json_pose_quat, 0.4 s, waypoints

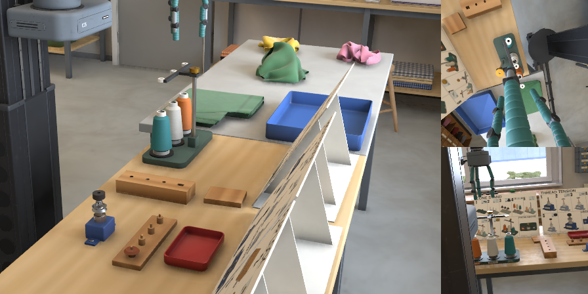R 478 -69 327, 0 0 -100, -90 -43 0, 80. Base. Camera 1075 -1656 682, -27 89 -37, 95 30 3
{"arm": {"position": [0.478, -0.069, 0.327], "rotation": [0.000, -0.845, 0.535, -0.001], "gripper": 0.080}, "base": [0.000, 0.000, 0.000]}

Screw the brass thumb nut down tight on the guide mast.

{"arm": {"position": [0.474, -0.067, 0.329], "rotation": [-0.001, -0.845, 0.535, 0.005]}}
